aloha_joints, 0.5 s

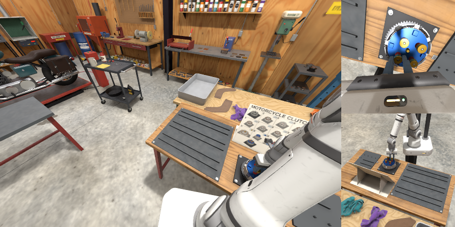R joints 44 17 134 -1 29 136, 321 -254 957, -1 0 -100, 1 -100 0, 23. Torso joints 546. Base. Camera 5 164 1584, 73 12 -68, 17 -99 0
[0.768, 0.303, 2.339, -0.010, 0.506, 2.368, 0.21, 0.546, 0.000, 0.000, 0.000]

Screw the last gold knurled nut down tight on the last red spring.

[0.764, 0.302, 2.342, -0.018, 0.499, 2.917, 0.34, 0.546, 0.000, 0.000, 0.000]
